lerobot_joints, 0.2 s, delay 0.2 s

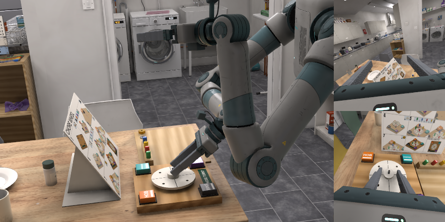R joints 53 3 -97 104 3 -98 -84, 559 119 78, 76 4 -65, 5 -100 -1, 54. L joints 40 27 12 137 -109 87 0, 573 207 539, 70 -70 -14, -71 -70 -11, 128. Torso joints 754. Base. Camera 484 1402 738, 7 -94 -33, -100 -5 -6
{"right_j1.pos": 53.2, "right_j2.pos": 2.9, "right_j3.pos": -96.8, "right_j4.pos": 104.2, "right_j5.pos": 3.0, "right_j6.pos": -98.3, "right_j7.pos": -84.1, "right_grip.pos": 42, "left_j1.pos": 39.7, "left_j2.pos": 27.0, "left_j3.pos": 11.6, "left_j4.pos": 136.8, "left_j5.pos": -108.5, "left_j6.pos": 87.1, "left_j7.pos": -0.3, "left_grip.pos": 100, "t1.pos": 754.5, "forward.pos": 0.0, "left.pos": 0.0, "turn_left.pos": 0.0}

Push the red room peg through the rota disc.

{"right_j1.pos": 55.6, "right_j2.pos": 8.1, "right_j3.pos": -95.3, "right_j4.pos": 112.6, "right_j5.pos": 5.2, "right_j6.pos": -100.1, "right_j7.pos": -86.0, "right_grip.pos": 36, "left_j1.pos": 39.7, "left_j2.pos": 27.0, "left_j3.pos": 11.5, "left_j4.pos": 136.8, "left_j5.pos": -108.6, "left_j6.pos": 87.2, "left_j7.pos": -0.3, "left_grip.pos": 100, "t1.pos": 754.4, "forward.pos": -0.2, "left.pos": 0.0, "turn_left.pos": 0.0}
